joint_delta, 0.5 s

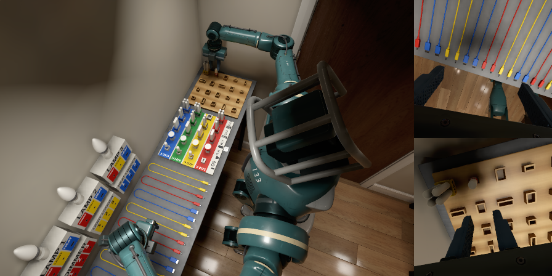R joints 82 82 -82 78 89 -90 92, 412 -572 130, 0 1 -100, -99 11 0, 30. L joints -26 125 29 114 118 -76 37, 394 314 234, 0 0 -100, 0 -100 0, 110. Torso joints 420. Base. Camera 169 322 1045, 16 -46 -87, -96 -27 -4

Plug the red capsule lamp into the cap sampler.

R506474492387495506413500 L497500498502497504501500 T503 B500500500
